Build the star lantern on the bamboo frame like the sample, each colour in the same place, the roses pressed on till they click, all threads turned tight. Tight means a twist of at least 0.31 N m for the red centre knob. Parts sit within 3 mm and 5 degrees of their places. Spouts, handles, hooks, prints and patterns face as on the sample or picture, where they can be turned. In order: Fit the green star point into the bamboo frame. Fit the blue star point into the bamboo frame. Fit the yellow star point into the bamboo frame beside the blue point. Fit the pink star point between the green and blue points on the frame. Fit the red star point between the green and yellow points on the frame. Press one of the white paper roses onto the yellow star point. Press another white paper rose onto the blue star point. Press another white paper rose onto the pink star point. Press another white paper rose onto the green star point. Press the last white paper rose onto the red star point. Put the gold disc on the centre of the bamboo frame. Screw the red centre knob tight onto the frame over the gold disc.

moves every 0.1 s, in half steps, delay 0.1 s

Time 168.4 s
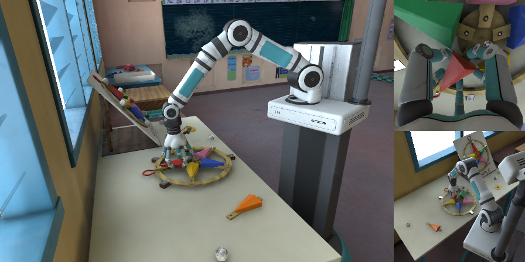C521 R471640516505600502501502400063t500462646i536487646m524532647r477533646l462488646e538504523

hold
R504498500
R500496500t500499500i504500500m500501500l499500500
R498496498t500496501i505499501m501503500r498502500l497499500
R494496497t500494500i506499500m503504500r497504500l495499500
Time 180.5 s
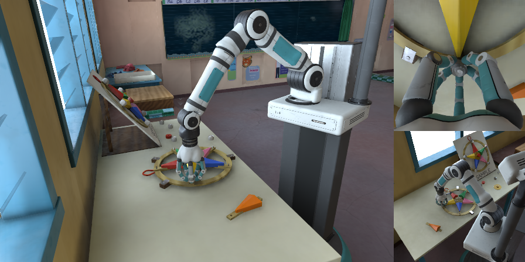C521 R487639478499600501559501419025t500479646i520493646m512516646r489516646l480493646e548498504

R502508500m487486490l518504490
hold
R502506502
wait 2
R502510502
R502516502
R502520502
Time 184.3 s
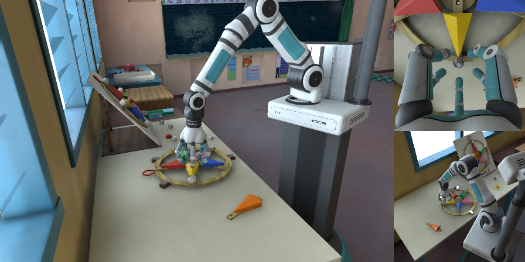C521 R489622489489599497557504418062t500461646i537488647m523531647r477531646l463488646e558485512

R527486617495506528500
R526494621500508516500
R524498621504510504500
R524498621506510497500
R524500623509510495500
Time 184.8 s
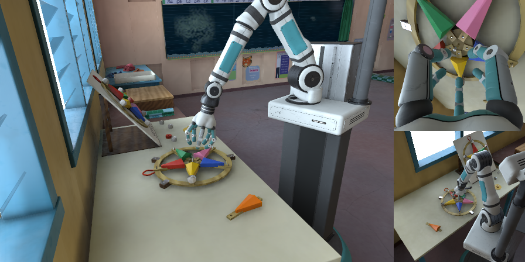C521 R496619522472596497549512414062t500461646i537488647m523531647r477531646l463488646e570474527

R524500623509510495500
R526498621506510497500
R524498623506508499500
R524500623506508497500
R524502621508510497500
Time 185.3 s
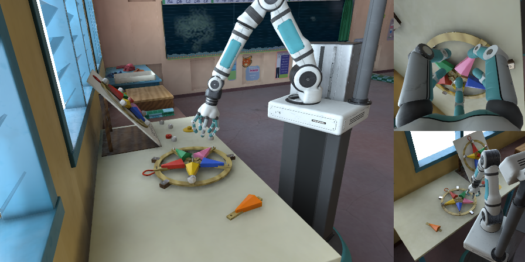C521 R503619559475597505542515410062t500461646i537488647m523531647r477531646l463488646e573473542

R524504621507510493500
R523510619505508488500
R520520608501506488500
R517530594499506488500
R513540570499504490500
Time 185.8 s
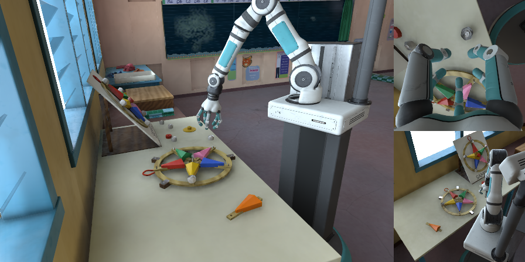C521 R509622587483598509537514408062t500461646i537488647m523531647r477531646l463488646e571476553

R508544543499502494500
R504536520500502498500
R503524508
R502512500
hold
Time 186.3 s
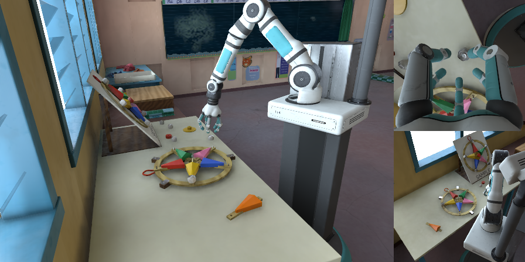C521 R511632596487599508535512407062t500461646i537488647m523531647r477531646l463488646e565484562

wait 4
R500498498
hold
hold
hold
R504510502497500494500t500503500i497501500m498497500r502498500l503501500
R506524505493502487500t500504500i495501500m497496500r503497500l504501500
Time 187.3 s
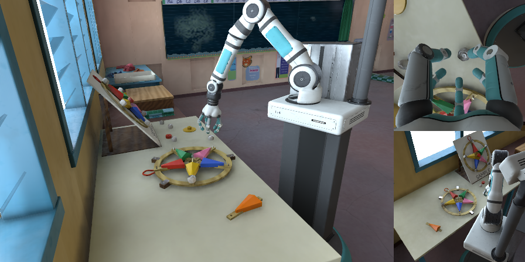C521 R511632596487599508536512407062t500461646i537488647m523531647r477531646l463488646e563485563

R503534506491502487500t500504500m497496500r503497500l504501500
R503540506491500487500t500504500i495501500m497496500r503496500l504501500
R506538505493500489500t500504500i495502500m497496500r503496500l504501500
R504534502497500494500t500504500i495502500m497496500r503496500l504501500
R502524500t500504500i495502500m497495500r503496500l504501500
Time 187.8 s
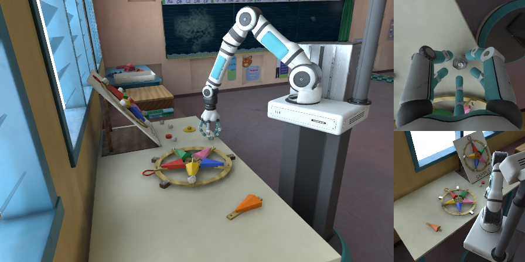C521 R512642597499600501536501407050t500467646i531490647m519526647r481527646l468490646e557492568

R502514500t500504500i495502500m497495500r503496500l504501500
R502506500500500500500t500504500i495502500m497495500r503496500l504501500
R502504500t500504500i495502500m496495500r503496500l504501500
Rt500504500i495501500m496496500r503496500l504502500
Rt500504500i495501500m496495500r503496500l504502500
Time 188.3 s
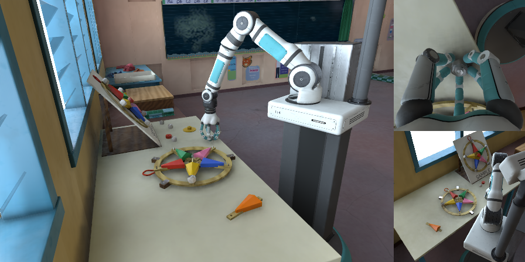C521 R512646598500600500536500407036t500473646i524493647m515520647r485521647l474491646e555496569

Rt500504500i495501500m496495499r503496500l504502500
Rt500504500i495502500m496495499r503496500l504501500
R502498498t500499500i495502500m499499499r500499500l500499500
Rt500503498i495502497m497495497r503496497l505501497
R502496498t500508496i489504493m493489493r507490494l512504494
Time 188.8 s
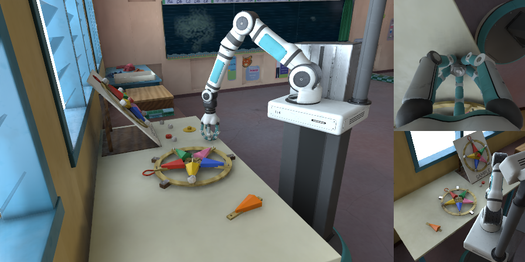C521 R512646598500600500536500407028t500476647i519494648m511516648r487518647l477492647e555496569

R502486498t500513494i484506489m489484490r511485490l518507490
R500472498t500513494i483506489m489484489r511485490l518507490
R500454498i483506490m489485490l518506491
R501440494
R496428478503498506500
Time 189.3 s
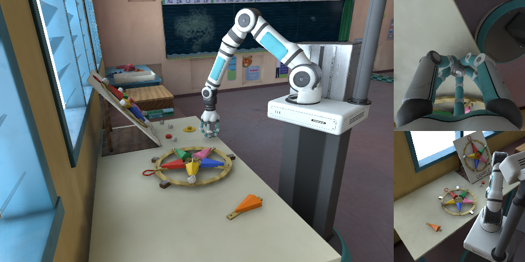C521 R512640598500600500536500407024t500478646i517494646m510515646r488517646l478493646e558492567

R490422457509496515500
R487434426512492523500
R487456402511492527500
R491476389508490523500
R495488383501490514500
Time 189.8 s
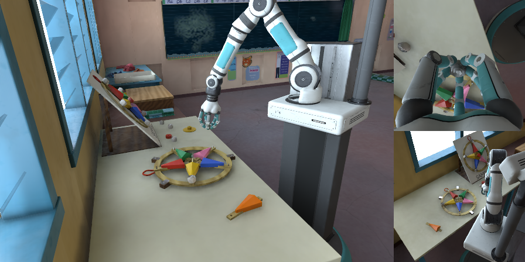C521 R509623582484598508539514409024t500478646i517494646m510515646r488517646l478493646e570477552

R502496382496490504500
R508498382494488497500
R515498383492488495500
R523500384493490493500
R531502385493492489500
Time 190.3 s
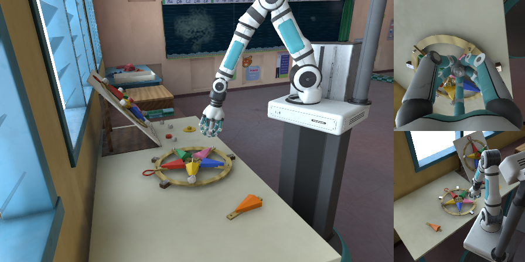C521 R509621549479598504548514413024t500478646i517494646m510515646r488517646l478493646e574472538

R537502387494492483500
R543508390496490480500
R548514396498492480500
R549524410500494482500i484507490r509484490
R545532428499494486500
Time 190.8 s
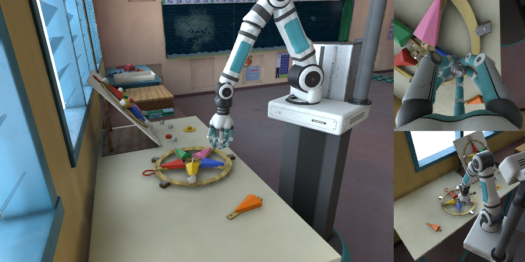C521 R520623518493600500556504417024t500478646i517494646m510515646r488517646l478493646e575472526

R531542455499496492500
R518546478498498496500
R509538493
R502526500
R502512502
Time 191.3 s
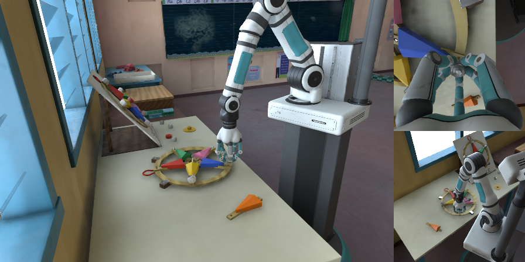C521 R528634507500600500558501419024t500478646i517494646m510515646r488516646l478493646e566478518

hold
hold
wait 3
R500500502
R500500504
hold
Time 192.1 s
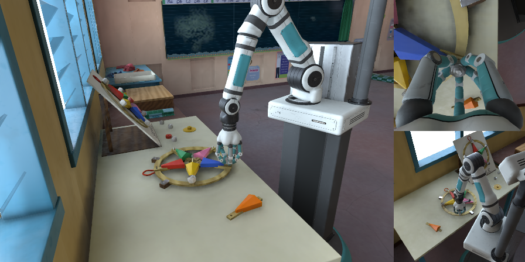C521 R528636507500600500558500419024t500478646i517494646m510515646r488516646l478493646e565479518

hold
hold
R504500502
R504502504500500498500
R502504502
hold
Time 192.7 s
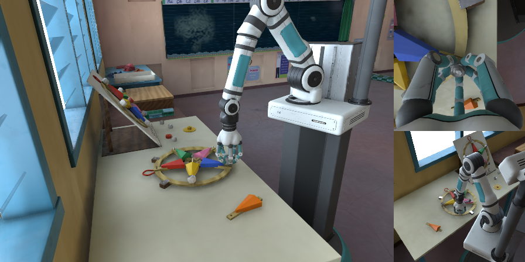C521 R528636508501600500558500419024t500478646i517494646m510515646r488516646l478493646e564479518

R502504502
R502506502
R502510502
R502512500i485506491m491485490l518506490
R502512500
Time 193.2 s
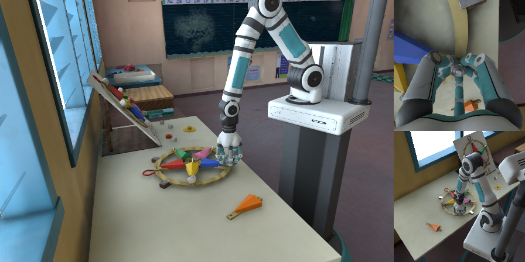C521 R528639508501600500558500419024t500478646i517494646m510515646r488516646l478493646e562480518

R502510502
hold
hold
R502510500
R502516500
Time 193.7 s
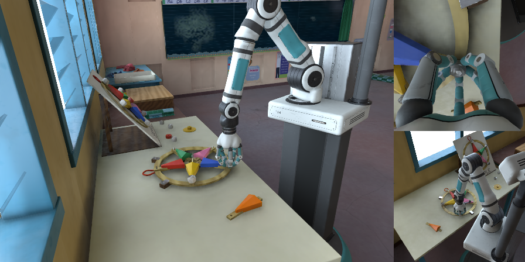C521 R528640508500600500558500419024t500478646i517494646m510514646r488516646l478493646e561481517

R502520502i485507491m490486491r508485491
R502524500i483506490m489485490r510486491l517505491
R502526500
R502526500
hold
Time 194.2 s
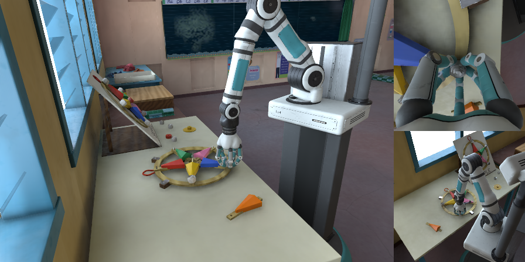C521 R528641508499600500558500419024t500478646i517493645m510514646r489516645l478493645e560482517

hold
R502516500
R502508500
R502500500
R502494500
R502494500
